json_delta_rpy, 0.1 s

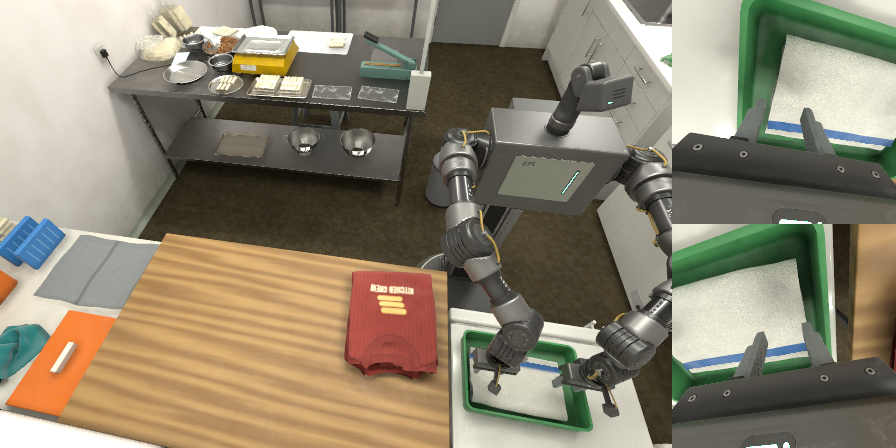R 637 -102 47, 0 5 -100, 0 -100 -5, 46. L 636 120 46, 0 -5 -100, 1 -100 5, 46. Base. Camera 988 -455 1143, -59 -14 -79, -19 98 -3

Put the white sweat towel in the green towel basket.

{"right": {"position": {"x": 0.0, "y": 0.3, "z": 10.5}, "rotation": {"roll": -0.3, "pitch": 0.0, "yaw": 0.0}}, "left": {"position": {"x": 0.2, "y": -0.4, "z": 10.7}, "rotation": {"roll": 0.5, "pitch": -0.1, "yaw": 0.0}}}
